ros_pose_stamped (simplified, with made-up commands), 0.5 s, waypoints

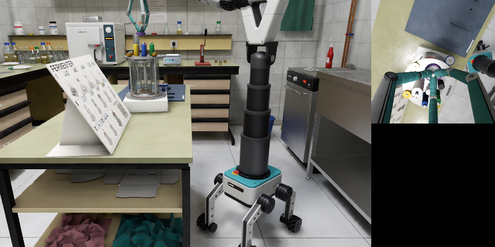R 501 -335 1181, -3 -2 -100, -69 72 1, 2, tips 0 -8 199, 7 4 199, -6 4 199. Base. Camera 1223 870 1157, -61 -74 -30, -77 64 0
pose: {position: {x: 0.5014, y: -0.3352, z: 1.1808}, orientation: {x: 0.374, y: -0.927, z: 0.003, w: 0.017}}
gripper: {position: 0.0021}
thumb: {thumb_x: 0.0000, thumb_y: -0.0076, thumb_z: 0.1988}
index: {index_x: 0.0070, index_y: 0.0040, index_z: 0.1990}
middle: {middle_x: -0.0056, middle_y: 0.0036, middle_z: 0.1991}
base: {forward: 0.0000, left: 0.0000, turn_left: 0.000}

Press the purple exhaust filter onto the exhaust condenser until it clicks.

pose: {position: {x: 0.5533, y: -0.2969, z: 1.2136}, orientation: {x: 0.374, y: -0.927, z: 0.008, w: 0.018}}
gripper: {position: 0.0144}
thumb: {thumb_x: 0.0000, thumb_y: 0.0083, thumb_z: 0.1928}
index: {index_x: -0.0128, index_y: -0.0078, index_z: 0.1892}
middle: {middle_x: 0.0145, middle_y: -0.0101, middle_z: 0.1891}
base: {forward: 0.0001, left: 0.0004, turn_left: 0.000}
